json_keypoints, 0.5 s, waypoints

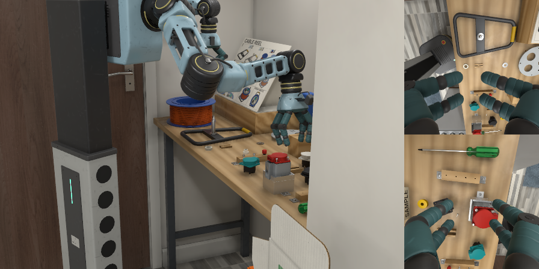R 257 -538 159, -8 -18 -98, -96 29 3, 59, tips 19 -36 131, 19 39 132, -19 38 131, -19 -38 131. L 439 -15 290, 0 1 -100, 89 -46 0, 22, tips 19 19 109, 19 -19 109, -19 -19 109, -19 19 109. Base. Camera -914 -1341 575, 68 68 -28, 71 -71 -1
{"right": {"points": [266.9, -515.8, 276.7, 294.5, -549.2, 158.1, 219.1, -526.1, 160.3], "thumb": [18.6, -35.6, 131.2], "index": [18.6, 39.5, 131.5], "middle": [-18.6, 37.9, 131.4], "ring": [-18.6, -37.9, 131.4]}, "left": {"points": [439.1, -15.6, 409.7, 458.0, -24.4, 289.7, 420.7, -5.2, 289.7], "thumb": [18.6, 19.3, 109.1], "index": [18.6, -18.9, 108.8], "middle": [-18.6, -19.1, 109.0], "ring": [-18.6, 18.9, 109.0]}, "base": [0.0, 0.0, 0.000]}

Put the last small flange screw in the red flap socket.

{"right": {"points": [328.1, -457.1, 251.9, 310.3, -521.4, 150.4, 277.2, -502.3, 151.3], "thumb": [18.6, -15.5, 131.4], "index": [18.6, 17.4, 131.7], "middle": [-18.6, 16.2, 131.5], "ring": [-18.6, -16.1, 131.5]}, "left": {"points": [439.4, -15.6, 409.6, 458.2, -24.4, 289.6, 420.7, -5.1, 289.7], "thumb": [18.6, 19.5, 108.9], "middle": [-18.6, -19.4, 108.8], "ring": [-18.6, 19.0, 108.9]}}
